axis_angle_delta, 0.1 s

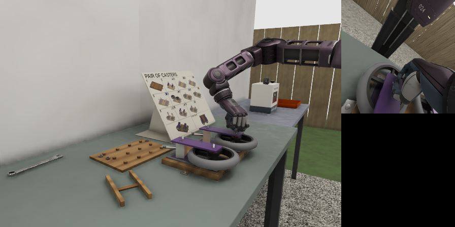R 432 -84 79, 0 -1 -100, -89 46 0, 4, tips 15 26 90, 16 48 91, 6 37 61, -8 34 55, -18 33 49. Base. Camera 371 726 307, 34 -92 -21, -94 -35 1

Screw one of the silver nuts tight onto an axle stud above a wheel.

position: 0.2 -0.1 0.0; rotation: 0.01 -0.01 -1.00 27.5; gripper: 0.0; thumb: 0.0 0.6 -0.2; index: 0.1 -0.6 -0.3; middle: 0.0 0.0 -0.3; ring: 0.0 0.0 -0.2; little: 0.0 0.0 -0.1
base: 0.0 0.0 0.0
